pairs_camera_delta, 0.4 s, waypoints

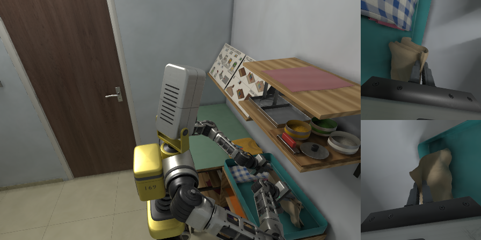R 530 373 992, 85 35 39, -49 78 38, 9. L 494 276 1148, 85 36 39, 50 -78 -38, 8. Base. Camera 1826, -5 -85 -53

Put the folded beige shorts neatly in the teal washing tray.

R: position x=-74 y=+86 z=+37 rotation rx=-1.8 ry=-5.3 rz=+8.5 grip=-4 | L: position x=-74 y=+84 z=+37 rotation rx=-1.8 ry=-5.1 rz=+8.0 grip=-3 | base forward=+0 left=+0 turn_left=+0.0
